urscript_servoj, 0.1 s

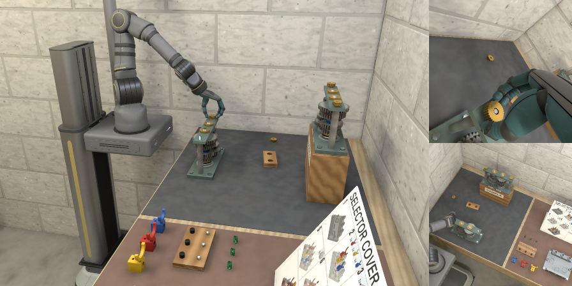R joints 54 -19 46 141 64 33 -77, 393 39 987, 0 0 -100, 92 38 0, 33, tips 12 16 104, 20 62 105, 6 61 105. Torso joints 556. Base. Camera 681 -1293 1478, -19 89 -41, 98 21 0
servoj([0.9356, -0.3393, 0.8093, 2.4614, 1.1104, 0.5839, -1.3372])
rq_move(151)
set_thumb([0.012, 0.016, 0.104])
set_index([0.020, 0.062, 0.105])
set_middle([0.006, 0.061, 0.105])
set_torso([0.556])
set_base([0.000, 0.000, 0.0000])

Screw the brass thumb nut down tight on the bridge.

servoj([0.9269, -0.1220, 0.7243, 2.3295, 0.9645, 0.7800, -1.6924])
set_index([0.020, 0.061, 0.105])
set_middle([0.005, 0.062, 0.105])
set_base([0.000, 0.000, 0.0002])
